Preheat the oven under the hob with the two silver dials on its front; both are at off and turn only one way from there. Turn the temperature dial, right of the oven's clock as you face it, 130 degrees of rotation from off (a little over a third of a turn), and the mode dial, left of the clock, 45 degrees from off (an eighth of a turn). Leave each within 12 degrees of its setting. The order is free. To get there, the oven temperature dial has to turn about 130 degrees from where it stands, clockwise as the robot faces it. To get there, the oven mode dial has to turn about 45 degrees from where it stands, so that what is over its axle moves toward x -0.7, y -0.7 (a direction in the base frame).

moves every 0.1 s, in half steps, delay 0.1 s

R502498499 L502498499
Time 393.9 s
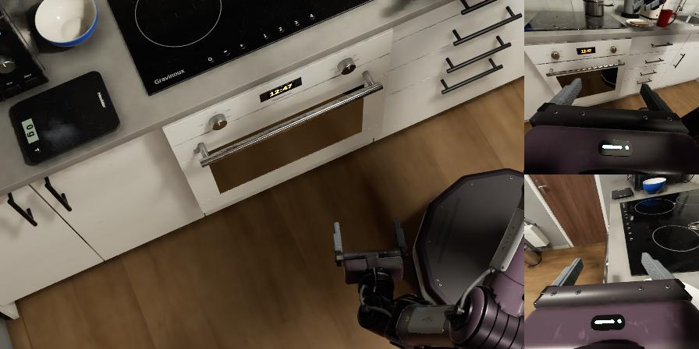C567 R541870518417537457457507590110e658795537 L517885381493533594600502506110e555787308

L502500499
L502502499
L502504499
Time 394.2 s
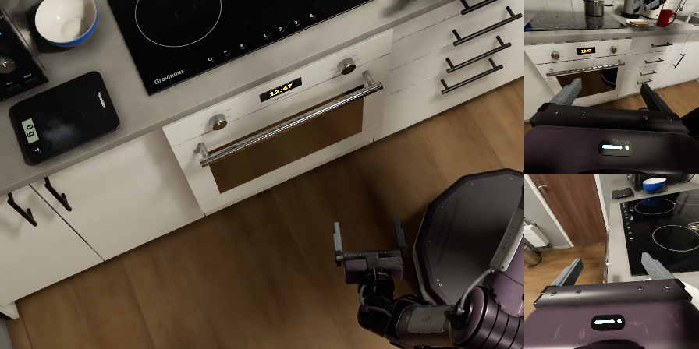C567 R541870518417537457457508590110e658795537 L517885381493533594600502506110e555787308

Re501504502 L502506499e500510500
Re501504504 L502510501e499512498
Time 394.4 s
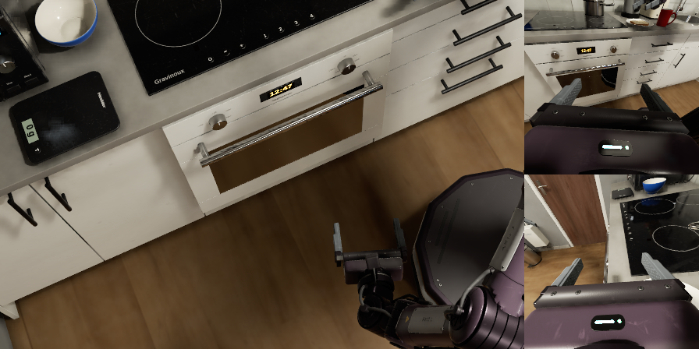C567 R541870518417537457457508590110e658795537 L517885381493533594600502506110e555788308

Re502504506 L502512499e500514500
Re502504506 L502512499e500516500
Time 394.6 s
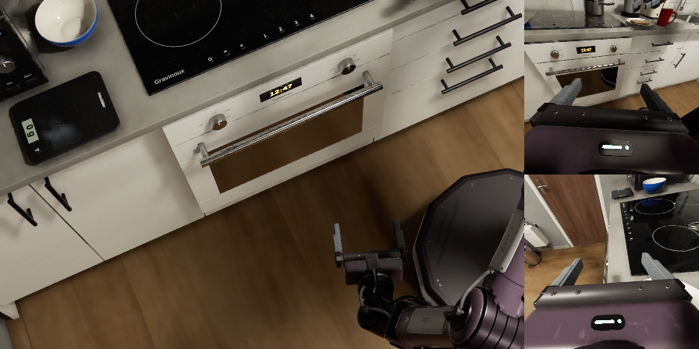C567 R541870518417537457457507590110e658795538 L517887381493533594600502506110e555789308

Re502504506 L502516499e498518501
Re502504506 L502518499e498520501
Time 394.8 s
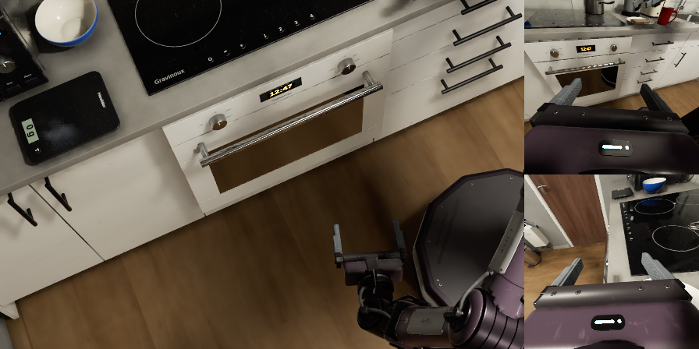C567 R541870518417537457457508590110e659795538 L517888381493533594600502506110e555791308

Re502504506 L502520499e500524500
R504498499e502504508 L502524499e500526500
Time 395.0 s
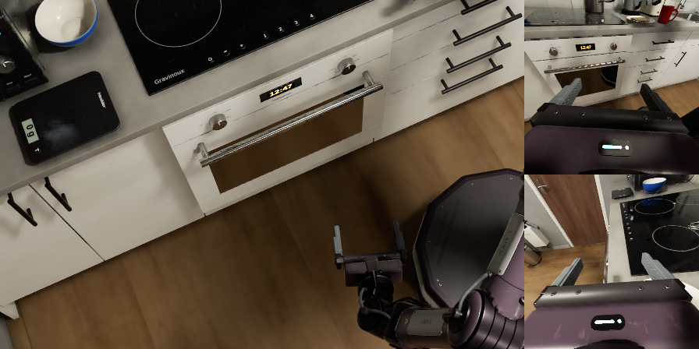C567 R541870518417537457457507590110e659795539 L517890381493533594600502506110e555793308

Re502504508 L502526499e498528501
Re500502508 L502526499e498528501
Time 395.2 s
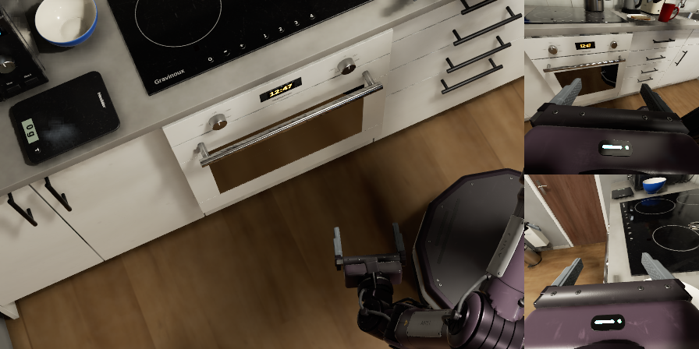C567 R541870518417537457457507590110e659796540 L517893381493533594600502506110e555796308

Re497500511 L502528499e500530500
Re497498511 L502530499e500534500
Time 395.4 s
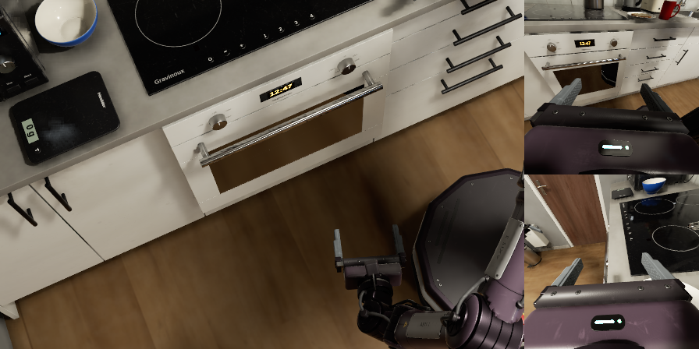C567 R541870518417537457457508590110e659796541 L517896381493533594600502506110e555799308

R502498499e493494512 L502532499e500534500
Re489488513 L502532499e500536500
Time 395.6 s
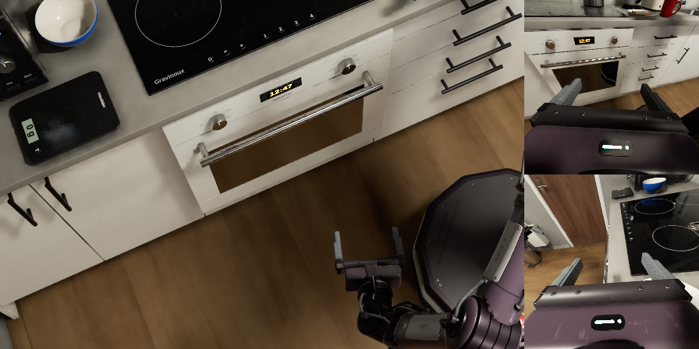C567 R541870518417537457457508590110e659795542 L517900381493533594600502506110e555802308

Re481480516 L502534499e500536500
R502498501e466466520 L502536499e498538501
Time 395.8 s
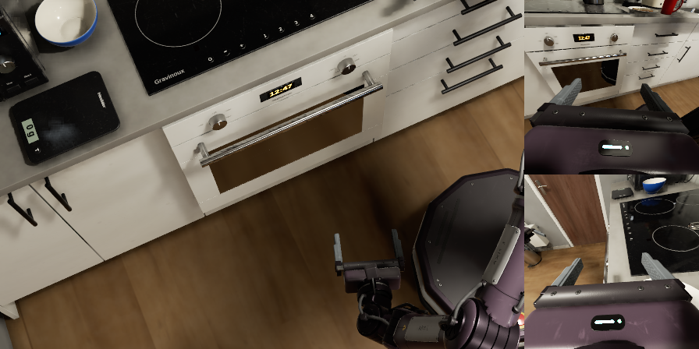C567 R541870518417537457457508590110e658794544 L517904381493533594600502506110e555806308

R502498499e453458519 L502538499e498538501
Re449460512 L500536500e500538500
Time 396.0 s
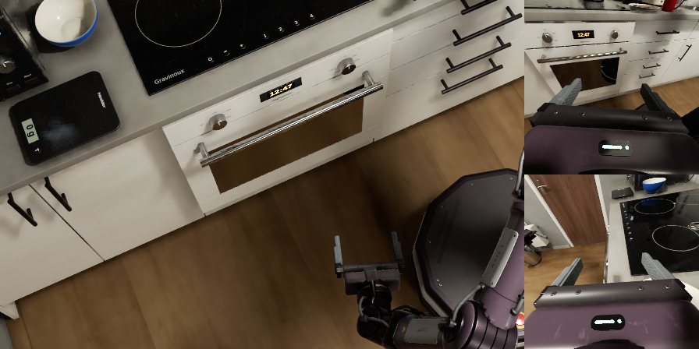C567 R541870518417537457457508590110e654790546 L517908381493533594600502506110e555810308

R501498498e460472505 L500536500e500538500
Re473482499 L502538499e501540502
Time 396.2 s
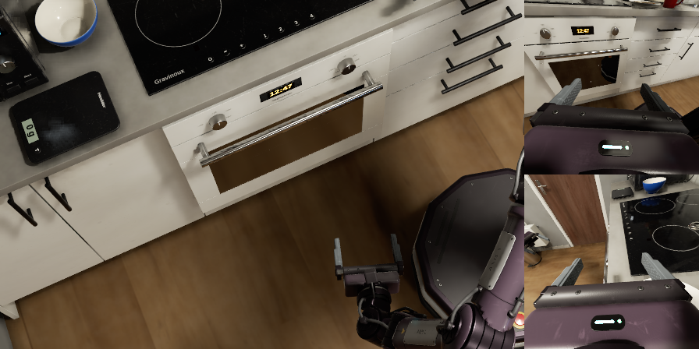C567 R541870518418537457457508590110e648785548 L517912381493533594600502506110e555815308

Re482490497 L504538499e499540502
R504498499e488494493 L504538499e499540502
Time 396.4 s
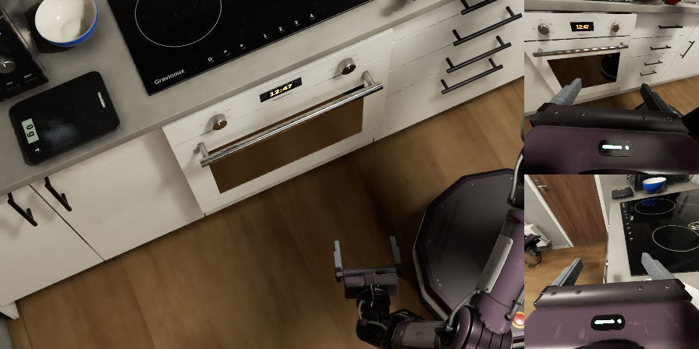C567 R541870518418537457457508590110e644782548 L517917381493533594600502506110e555819308

Re489498491 L502538499e500540500
Re491498490 L500536500e500540500
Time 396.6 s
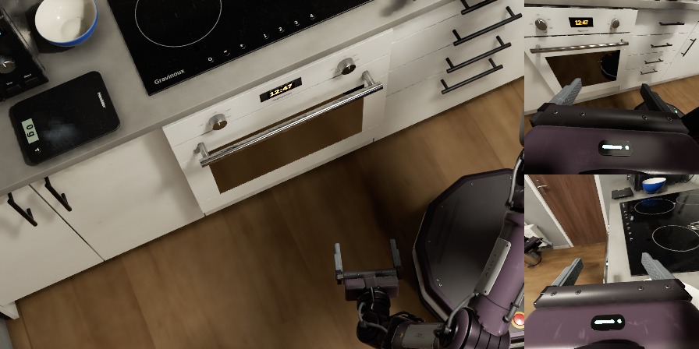C567 R541870518417537457457507590110e643781547 L517921381493533594600502506110e555823308

Re495500489 L502536499e500538500
Re497502488 L502536499e498538501
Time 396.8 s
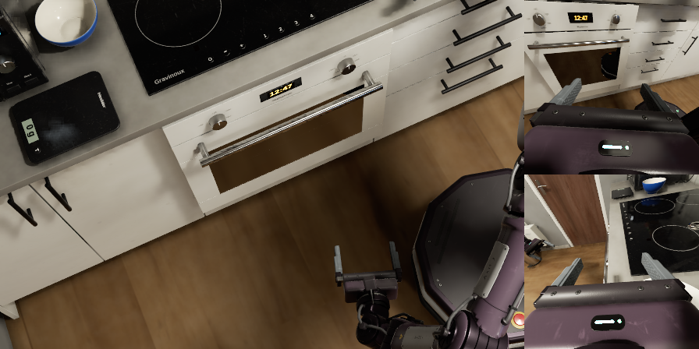C567 R541870518417537457457508590110e642781546 L517925381493533594600502506110e555828308

Re498504486 L502536499e498538501
Re500504485 L500534500e500536500
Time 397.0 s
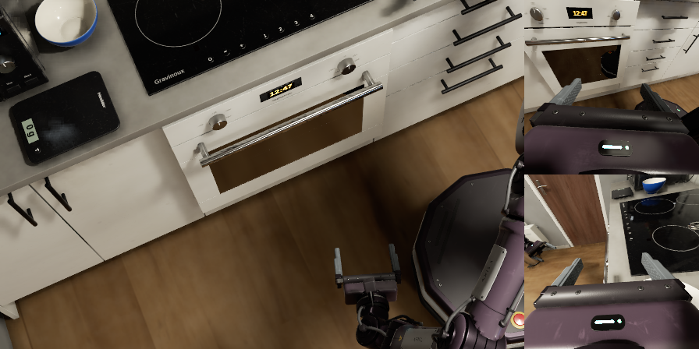C567 R541870518417537457457507590110e641781544 L517930381494533594600502506110e555832308

Re501504487 L502532499e500534500
Re501506487 L502530499e500532500
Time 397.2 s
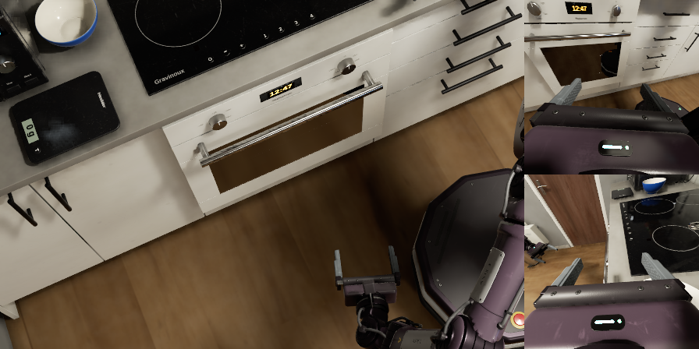C567 R541870518417537457457507590110e641781543 L517934381493533594600502506110e555836308

Re503506487 L502530499e500532500
Re503508487 L502528499e498530501
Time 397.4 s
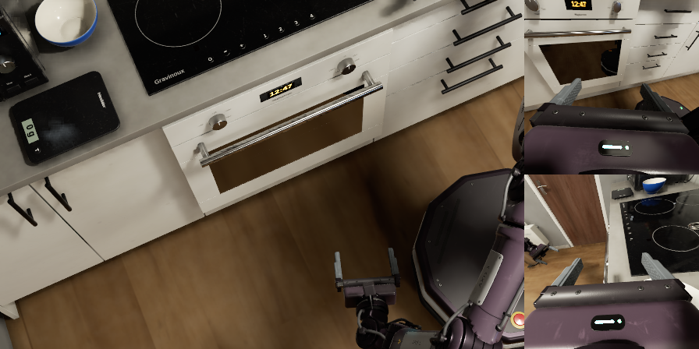C567 R541870518417537457457507590110e641781541 L517937381493533594600502506110e555839308

Re503508489 L502526499e498528501
Re503508489 L500524500e500526500
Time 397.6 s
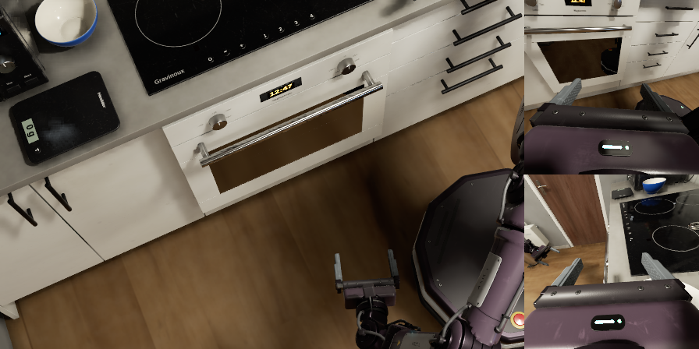C567 R541870518417537457457508590110e642782539 L517941381493533594600502506110e555843308

Re504508491 L502522501e500524500
Re502508491 L502520501e498522501
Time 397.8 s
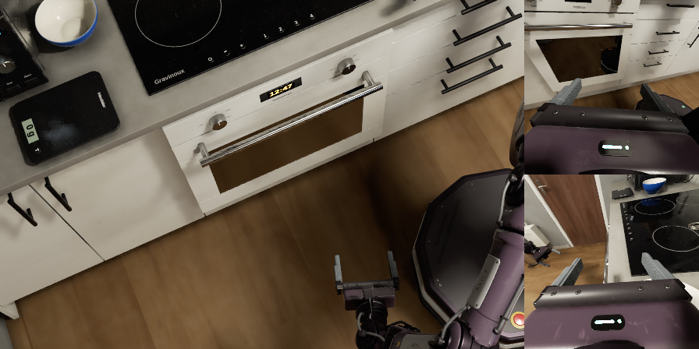C567 R541870518417537457457508590110e642782538 L517943381493533594600502506110e555846308

R502500499e502508493 L502518499e499520502
Re502508493 L500516500e500518500
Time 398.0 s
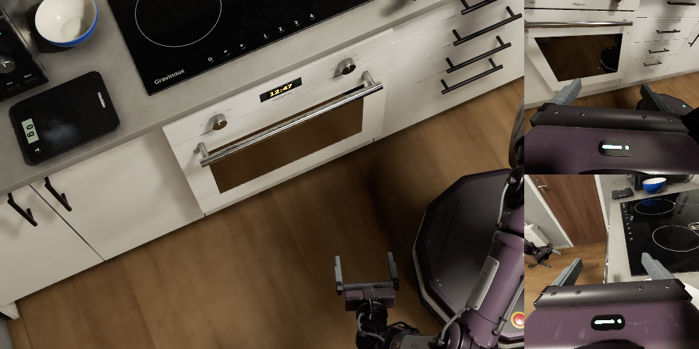C567 R541870518417537457457507590110e643783537 L517946381493533594600502506110e555848308

L502514499e500516500
L502510499
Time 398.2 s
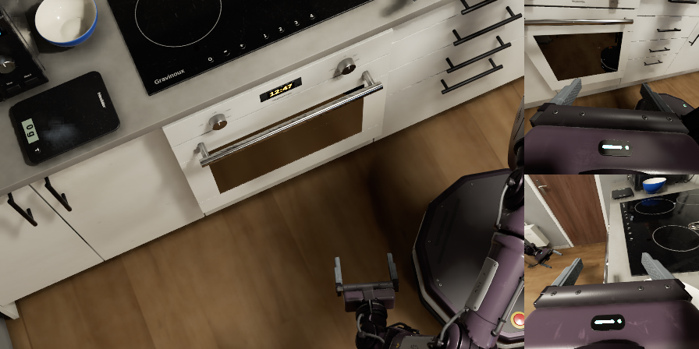C567 R541870518417537457457508590110e643783536 L517948381493533594600502506110e555850308

Re499504498 L502508499e498510501
L500506500
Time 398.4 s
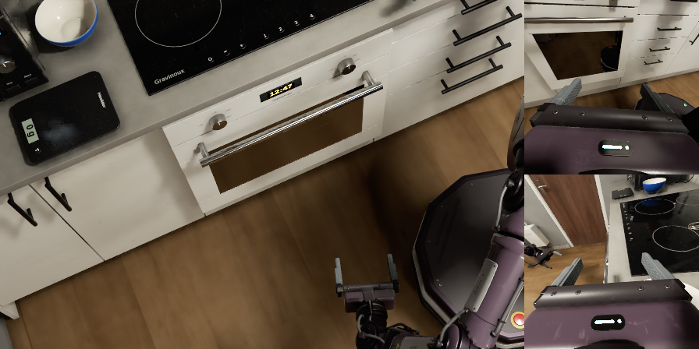C567 R541870518417537457457507590110e643784535 L517949381493533594600502506110e555851308

hold
hold
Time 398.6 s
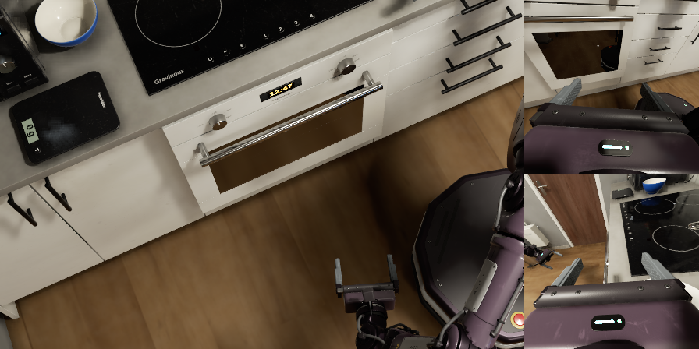C567 R541870518417537457457508590110e643784535 L517950381493533594600502506110e555852308

hold
L504494515502496493460
